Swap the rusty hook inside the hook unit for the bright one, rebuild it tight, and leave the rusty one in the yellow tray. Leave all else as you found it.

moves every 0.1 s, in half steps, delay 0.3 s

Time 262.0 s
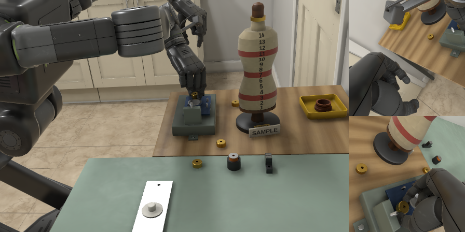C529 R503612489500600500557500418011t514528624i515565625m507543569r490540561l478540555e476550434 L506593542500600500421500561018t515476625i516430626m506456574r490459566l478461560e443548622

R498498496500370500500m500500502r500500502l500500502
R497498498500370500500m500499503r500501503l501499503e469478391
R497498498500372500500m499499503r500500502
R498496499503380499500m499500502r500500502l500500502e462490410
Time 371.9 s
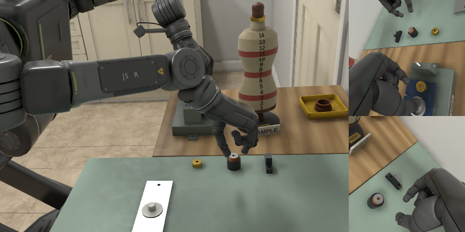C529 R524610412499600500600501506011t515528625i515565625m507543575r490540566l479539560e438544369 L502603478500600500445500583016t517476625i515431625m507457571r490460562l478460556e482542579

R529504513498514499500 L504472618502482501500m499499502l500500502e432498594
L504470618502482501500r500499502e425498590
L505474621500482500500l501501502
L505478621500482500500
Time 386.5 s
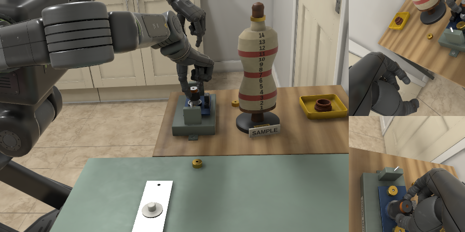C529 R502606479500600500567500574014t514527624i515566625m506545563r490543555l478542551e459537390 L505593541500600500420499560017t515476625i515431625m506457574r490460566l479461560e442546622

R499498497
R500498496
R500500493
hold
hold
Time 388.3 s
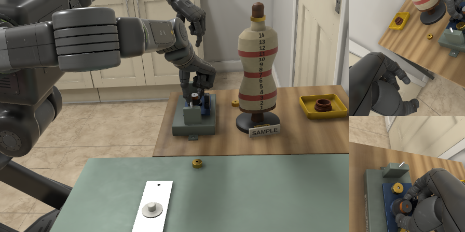C529 R502611480494600498567505574014t514526624i515566625m506545563r490543555l478542551e461540392 L505593542500600500420499560017t515476625i515431625m506457574r490460566l479461560e442546622

Rt500501500i500499500
Rt500499500i500501500
R497496498t500499500i500502500
R497480498t500499500i500503500
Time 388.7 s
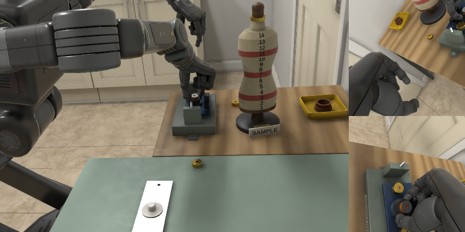C529 R502611480494600499567505574014t514526625i515566625m506545563r490543555l478542551e461540392 L505593542500600500420499560017t515476625i515431625m506457574r490460566l479461560e442546622

R497462498t500498499i500504500e494478499
R498462499t501495499i500506500m500499504r500498504l500499503e494478499
Rt501495500m500498507e497486501
Rt501497500m500498508r500498507l501498506
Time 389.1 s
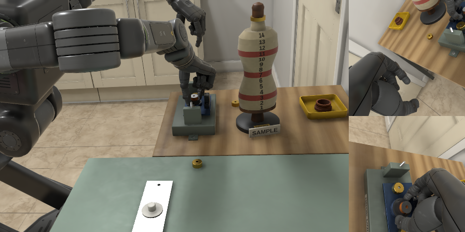C529 R502610480494600499567505574018t514524625i515569625m506545563r490543555l478542551e460538392 L505593542500600500420499560017t515476625i515431625m506457574r490460566l479461560e442547622

Rm500500506r500500504l500499503
Ri500500501m500501505r500500504
Rt500499500i500502501
Rt500492502i501509502m499501513
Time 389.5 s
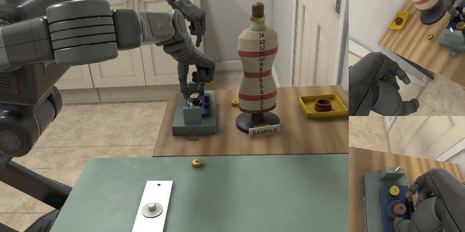C529 R502606480494600498567505574024t515519624i515574625m506542570r490541561l478540555e460536392 L505593542500600500420499560017t515476625i515431625m506457574r490460566l479461560e442547622

Rt500481502i502518501m498511533r500500501l501500501
Rt500474499i505524499m498539547r500500502
Rt500477497i505521498m498561538l501500502
Ri507514498m502544519r500499501
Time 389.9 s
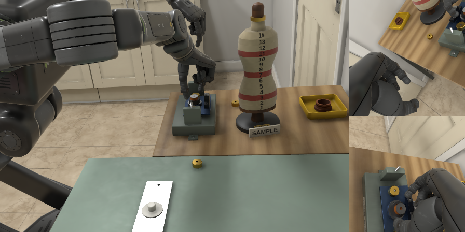C529 R502606480494600498567505574032t515515625i515580627m506543580r490541564l478540556e460536392 L505593542500600500420499560017t515476625i515431625m506457574r490460566l479461560e442547622

Rm503529503r500499501l500500502
hold
hold
R496480491t500508501i500496500m500495499l500499501
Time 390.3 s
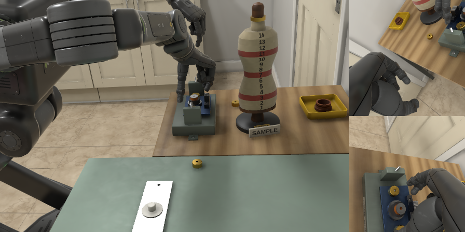C529 R502606480494600498567505574096t515489623i522605624m505598626r490541566l479540558e460536392 L505593542500600500420499560017t515476625i515431625m506457574r490460566l479461560e442547622

R494464480500504500500t500514501i500491500m500488500
R484464450501514498500t500515501i500490500m500488500
R474480420499526497500t500512500i500493499m500487500e445484440
R467494395499534497500t500512500i500492499m500488500e427494424 Le499494502
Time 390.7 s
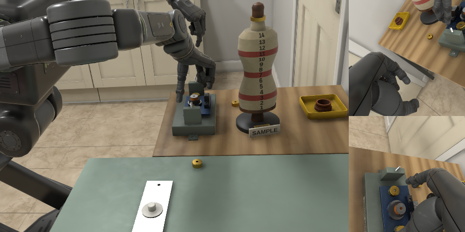C529 R502604479494600498568505574094t515492624i524600626m507602625r490540566l478539559e459535390 L505593542500600500420499560017t515476625i515431625m506457574r490460566l479461560e442547622

R465496386499536497500t500514500i500489500m500488500e420504424
R462500382498536499500t500513500i500488500m500488500e410512421
R461506384498534499500t500511500i500488500m500488500e408518429
R465512386498534499500t500509500i500488500m500488500e405524436
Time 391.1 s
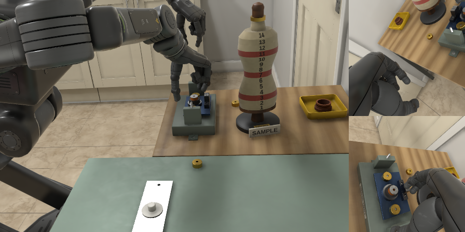C529 R498601464495600499579504561063t515509624i524589625m507586625r490540566l478539560e446534377 L505593541500600500420499560017t515476625i515431625m506457574r490460566l479461560e442546622

R464518388499534497500t500501500i500498500m500499500e399530439
R465520386499536497500t500506499i500497500m500497499r500501498l501501498
R464520388498534499500t500502500i500496500m500497500r500501500l501500500
R465522386498536499500r500500501
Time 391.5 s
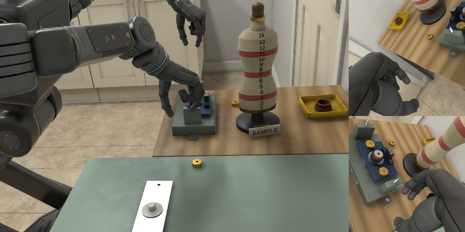C529 R491603442496600500591503542035t515523624i524574625m507571625r490540566l478539560e428538364 L505593541500600500420499560017t515476625i515431625m506457574r490460566l479461560e442546622

R464522388498534499500t500498500i500498500m500501500r500500501
R464522388499536497500t500504499i500498499m500499499
R464522391498534499500t500501500i500498500m500499500
R466522392498534499500t500503500m500497500r500500499
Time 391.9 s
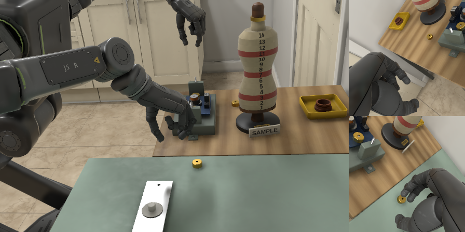C529 R485607421498600500598502520029t515525624i524570625m506569625r490540566l479539559e407547356 L505593541500600500420499560017t515476625i515431625m506457574r490460566l479461560e442546622

R468520396497532498500t501506499i500497500m500496500r500500497l500500498
R473516415498526499500t500499500i500499500m500500501r500499500l500501500
R480512438498518499500m500501500r500500501l500500501
R491506466498510499500i500501500m500502500l500500501
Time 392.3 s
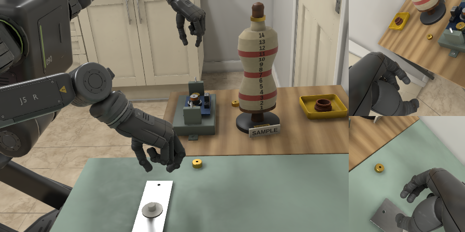C529 R479611400499600501600501497026t515527624i524568625m506568625r490540566l479539560e388555355 L505593541500600500420499560017t515476625i515431625m506457574r490460566l479461560e442546622

hold
R500498500
hold
hold
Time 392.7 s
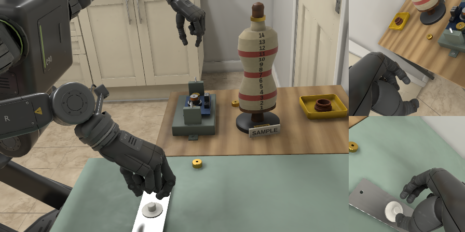C529 R475614389500600500599500486027t515526624i524568625m506568625r490540566l479539560e381557356 L505593541500600500420499560017t515476625i515431625m506457574r490460566l479461560e442546622

R499498502
hold
R500498504
R500498504
R500498504
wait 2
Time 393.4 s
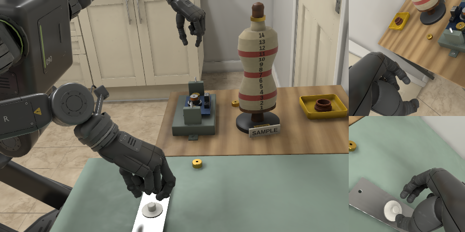C529 R475614389500600499599500486027t515526624i524568625m507568625r490540566l479539560e381557356 L505593541500600501420499560017t515476625i515431625m506457574r490460566l479461560e442546622

hold
R500516500502500501500
R499532497
R499540497
R501534498
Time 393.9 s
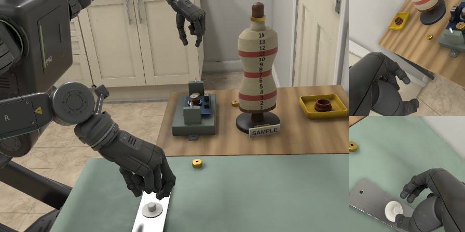C529 R476614390500600500599500486027t515526624i524568625m506568625r490540566l479539560e382557356 L505593541500600501420499560017t515476625i515431625m506457574r490460566l479461560e442546622

R500522500
hold
hold
Rt500502500i500498500m500498500
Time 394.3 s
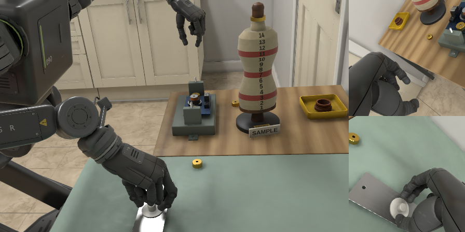C529 R476621389500600500599500486027t515526624i524568625m506568625r490540566l479539560e383556356 L505593541500600501420499560017t515476625i515431625m506457574r490460566l479461560e442546622

Rt500505500i500496500m500496500
Ri500496500m500496500
Rt500504500i500495500m500496500
Rt500503500i500495500m500496500
Rt500503500i500495500m500496500
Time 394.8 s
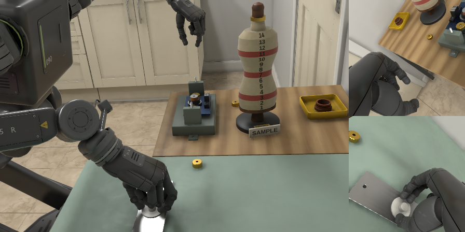C529 R476621389500600500599500486022t515528624i524565625m506566625r490540566l479539560e383556356 L505593541500600501420499560017t515476625i515431625m506457574r490460566l479461560e442546622

Rt500503500i500495500m500495500
Rt500503500i500495500m500495500
Rt500501500i500495500m500495500
Ri500499500m500499500
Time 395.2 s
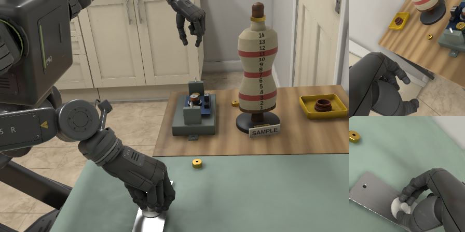C529 R476621389500600500599500486013t515532624i524560625m506561625r490540566l479539560e383556356 L505593541500600501420499560017t515476625i515431625m506457574r490460566l479461560e442546622

Rt500506499i499498499m500498499r500500499l500500499
Rt501511497i499496498m499496498r500500497l500500497
R500498500t501513496i499494498m499494497l501500497
R500492500r500500497
R500486500t501513496i499493498m500493497r500500497l501501498
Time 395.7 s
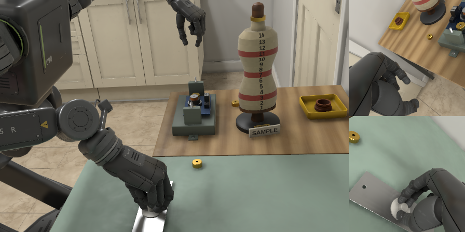C529 R476621389500600500599500486009t515533624i524557626m507559626r490540566l479539559e383556356 L505593541500600501420499560017t515476625i515431625m506457574r490460566l479461560e442546622

R500486500t500508497i499495498m500495498l500500498
Rt500509497i498494498r500500497l500500498
Rt501511497m500494498r500500497l500500498
R499494502t501513496i498494498m500493497l500501498
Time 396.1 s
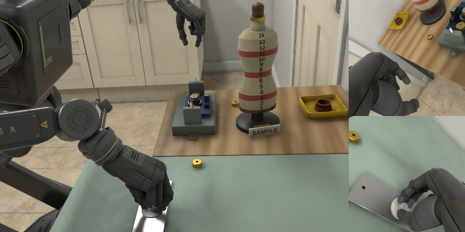C529 R476620389499600500599501486007t515535624i524556626m506558625r490540562l479540556e383556356 L505593541500600501420499560017t515476625i515431625m506457574r490460566l479461560e442546622

Rr500501497l500501498
Rl500501498
R499494502
Rr499501499l500501499
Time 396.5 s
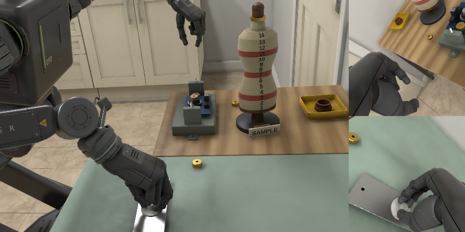C529 R476620389500600500599500486007t515535624i524556626m506558626r490540559l479540553e383556356 L505593541500600501420499560017t515476625i515431625m506457574r490460566l479461560e442546622

hold
hold
R501478503r500501499
R504462509
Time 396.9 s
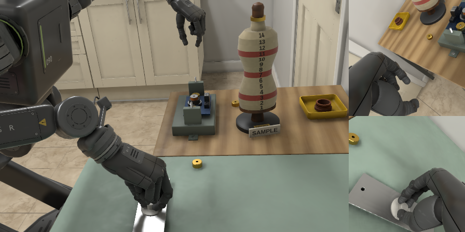C529 R475620389500600500599500486007t515535624i524556626m506558626r490541557l478541551e382556356 L505593541500600501420499560017t515476625i515431625m506457574r490460566l479461560e442546622

R512450538
R521450572
R529450598500502500500
R533450610e620454499
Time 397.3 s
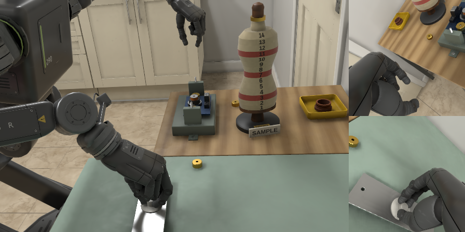C529 R476616390500600500599500486007t515535624i524556626m506558626r490542556l478542551e384556356 L505593541500600501420499560017t515476625i515431625m506457574r490460566l479461560e442546622

R534450613
R534450613500502500500
R533452614
R533452614
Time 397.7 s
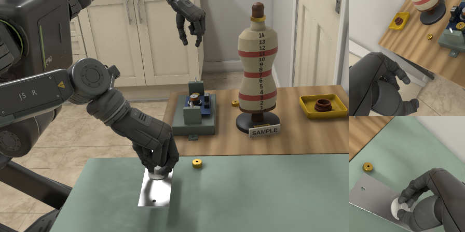C529 R481607408500600500599500485007t515535624i524556626m506558626r490542556l478542551e404548356 L505593541500600501420499560017t515476625i515431625m506457574r490460566l479461560e442546622

R533454614500502500500e631442565
R533458617e627446576
R534470620e623452590
R534484620501502498500e613466598
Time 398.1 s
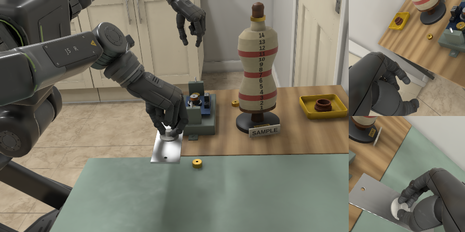C529 R488599429499600500599501484007t515535624i524556626m506558626r490542556l478542551e429538365 L505593541500600501420499560017t515476625i515431625m506457574r490460566l479461560e442546622

R534492620e603474604
R532496619e592484609
R533496617500502500500e583490613
R532496612e570494612
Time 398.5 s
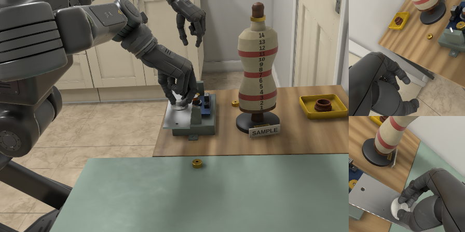C529 R494595452500600500598500483007t515535624i524556626m506558626r490542556l478542551e451531383 L505593541500600501420499560017t515476625i515431625m506457574r490460566l479461560e442546622

R525504589e550498590
R518508563
R507508530
hold
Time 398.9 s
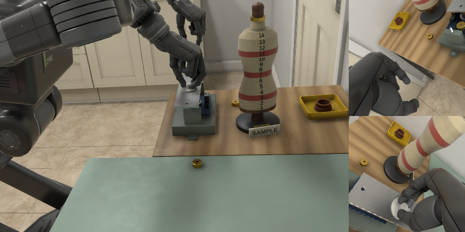C529 R501595474499600500598501481007t515535624i524556626m506558626r490542556l478542551e465529403 L505593542500600500420499560017t515476625i515431625m506457574r490460566l479461560e442546622

hold
hold
hold
hold
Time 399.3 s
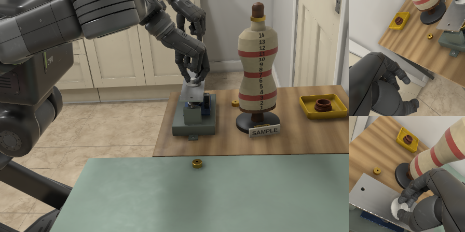C529 R502597480500600500598500481007t515535624i524556626m506558626r490542556l478542551e467530407 L505593541500600500420499560017t515476625i515431625m506457574r490460566l479461560e442546622

hold
R499494494
hold
hold
R497496498t502512496i499493497r500501500
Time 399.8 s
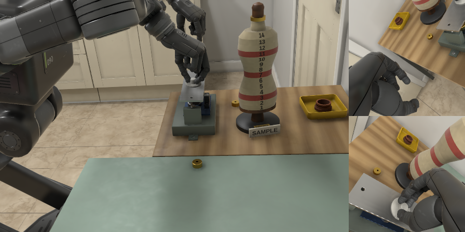C529 R502597480500600500598500482007t515535624i524556626m506558626r490542556l478542551e467530407 L505593542500600500420499560017t515476625i515431625m506457574r490460566l479461560e442546622

hold
hold
hold
hold
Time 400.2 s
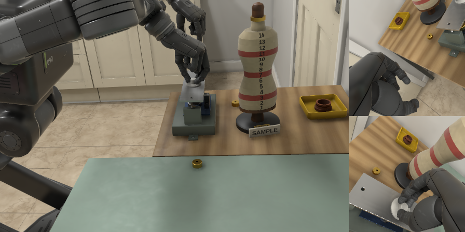C529 R502597479500600500598500482007t515535624i524556625m506558626r490543556l478542551e467530407 L505593542500600500420499560017t515476625i515431625m506457574r490460566l479461560e442546622

hold
hold
hold
R496498500500502500500
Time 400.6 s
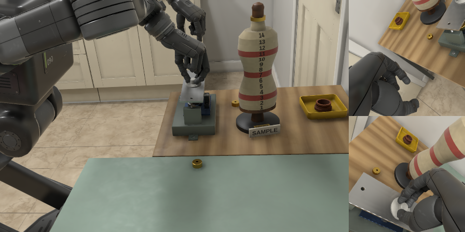C529 R502597479500600500598500482007t515535624i524556625m506558625r490543556l478542551e467530407 L505593542500600500420499560017t515476625i515431625m506457574r490460566l479461560e442546622

R496500500500504500500
R496504500
R498506499
R498510499
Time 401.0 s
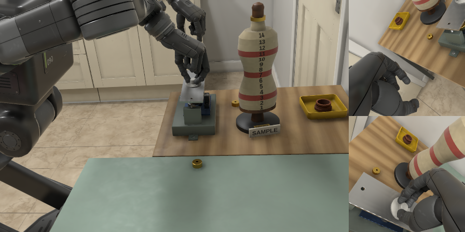C529 R502597479500600500598501480007t515535624i524556625m506558625r490543556l478542551e467530407 L505593542500600500420499560017t515476625i515431625m506457574r490460566l479461560e442546622

R498510499
hold
hold
hold
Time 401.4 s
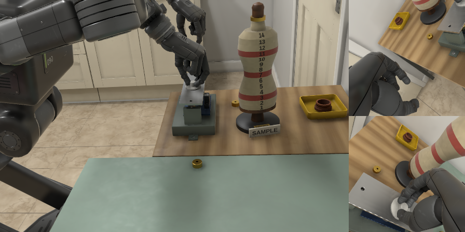C529 R502599479499600500598501480007t515535624i524556625m506558625r490543556l478542551e467532407 L505593542500600500420499560017t515476625i515431625m506457574r490460566l479461560e442546622

R497506498
R497514498
R497514498
R498504499
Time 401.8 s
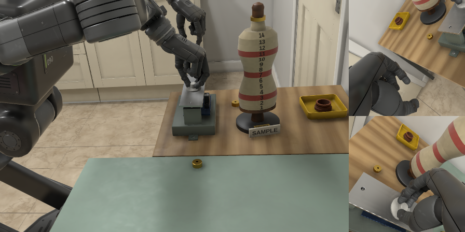C529 R502600479500600500598500480007t515535624i524556625m506558625r490543556l478542551e468532408 L505593542500600500420499560017t515476625i515431625m506457574r490460566l479461560e442546622

hold
hold
R498498499t501506498i499497499m500496498
R498496499t500501500i500499500m500499500
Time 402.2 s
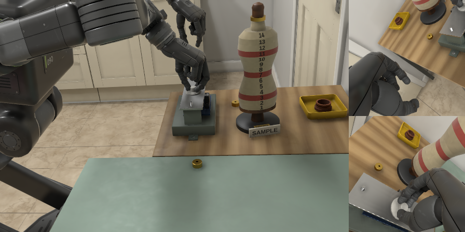C529 R502602479500600500598500480007t515534624i524556625m506557625r490543556l478542551e468534408 L505593542500600500420499560017t515476625i515431625m506457574r490460566l479461560e442546622

Rt500499500i500501500m500501500
R498492499t500499500i500502500m500502500
R498478499t500498500i500503500m500503500
R497464498t500498500i500503500m500503500
R497470498t500492500i500510500m500509500r500498503l500499501
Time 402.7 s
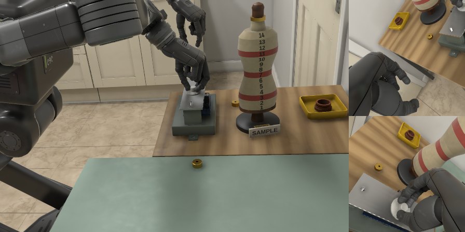C529 R502602479500600500598500480010t515532624i524557625m506558626r490543556l478542551e468534408 L505593542500600500420499560017t515476625i515431625m506457574r490460566l479461560e442546622

R497484498t500494500r500497504l501498505
Rr500498506l500499504
Rr500500504l500499503
Rr500500503l500500502
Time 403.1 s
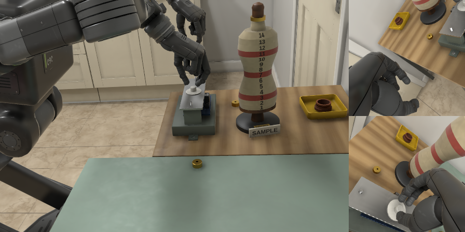C529 R502598479500600500598500480021t515528624i524564625m507565626r490542558l478541552e467531407 L505593542500600500420500560017t515476625i515431625m506457574r490460566l479461560e442546622

Rt500499500i499502500m500499499
Rt500491501i498511502m499491494
Rt500478502i496525502m498478477r500500501
Rt500468500i494532499m499477462r500500502l500500501
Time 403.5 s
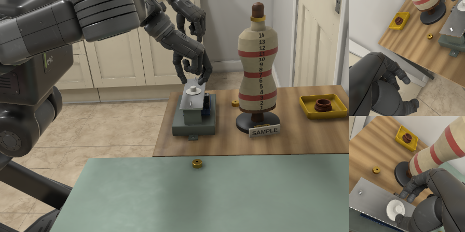C529 R502597479500600500598501480028t515525624i524568625m507568625r490540563l478540556e467531407 L505593542500600500420499560017t515476625i515431625m506457574r490460566l479461560e442546622

Rt500471497i496526496m499487461l500500502
Rm501495473r500500502
Ri496505498m501498490
Rm501499494l501500501
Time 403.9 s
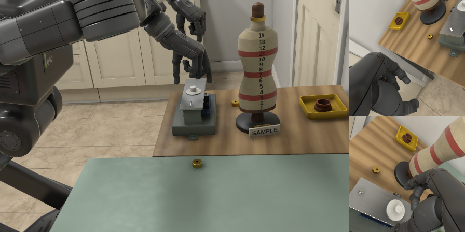C529 R502597479500600500598500480062t515495625i519601626m505544588r490540565l478540558e467531407 L505593542500600500420499560017t515476625i515431625m506457574r490460566l479461560e442546622

hold
R498500492501498498500t500509501i499495501l501499501 L499500494500498500500i500499500
R497502467501488498500t500514502i499489502e482496465 L507506481500494500500
R495506443500478500500t500516501i500489501e467502432 L516514463500490500500
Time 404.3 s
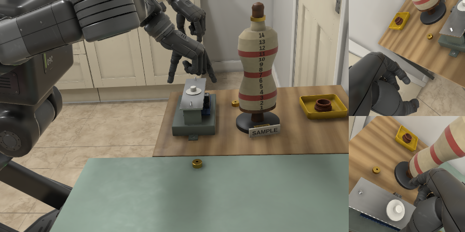C529 R502597479500600500598500480071t515488623i515605624m506543575r490540566l479540559e467531407 L505593542500600500420499560017t515476625i515431625m506457574r490460566l479461560e442546622

R495512424500468500500t500513500i500488500e453512409 L529524438500482500500
R495522417500462500500t500511500i500490500e442526396 L539534423500476500500
R497528411500458500500t500512500i500489500e432532397 L546540411501474498500
R496532408500458500500t500513500i500488500e420530398 L547540409501472498500e597494419
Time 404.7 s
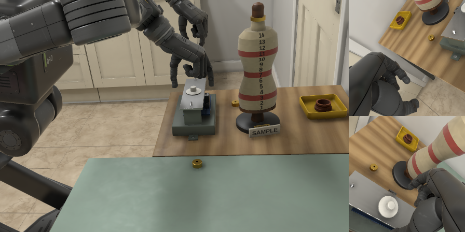C529 R502599471500600500600500492048t515505624i515592625m506543574r490540566l479539560e462532397 L508595536499600500417499555018t515476625i516430625m506456574r490460566l479461560e449545618

R493534406500458500500t500511500i500489500e416532408 L546540406499472497500e593500407
R493534406501458498500t500509500i500488500e411530416 L546540406498470499500e587502398
R493538406500456500500t500501500i501496500 L546542406498472499500e580516394
R495534405500456500500t500497500i500499500 L548540407500472500500e571518389
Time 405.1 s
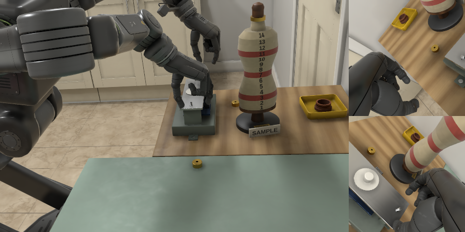C529 R501604454500600500598500519027t516519624i515578626m506543574r490540566l479539560e448537378 L517603519499600500408499540018t515476625i516430625m506456574r490460566l479461560e467543603

R495532405500458500500t500502500i500498500 L545540413501472498500
R495530412501460498500t500504499i500494499 L541536419501474498500
R495528424500464500500t500501500i500499500 L530528436499480497500
R497520444500472500500t500501500i500498500 L522518457498486499500
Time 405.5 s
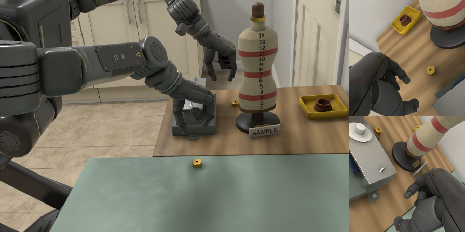C529 R501612436499600500589500545023t515520625i515573626m507543574r490540566l479539560e432542365 L526612502499600500403499522018t515476625i516430625m506456574r490460566l479461560e481546583

R497510470498484499500t500505499i500495499m500500499r500500499l500500499 L512508481
Rt499500500i500499500m500501500r499500500l500501500
Rt500501500
Rt500498501r500500501
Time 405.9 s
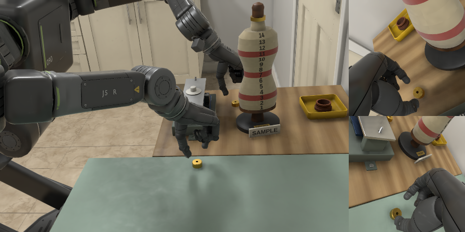C529 R500616425500600501580500561017t515524624i515569625m507543574r490540566l479539560e424545361 L531616492499600500401499512018t515476625i516430625m506456574r490460566l479461560e486550570

hold
Rl500499500
hold
R500496504 L500498504
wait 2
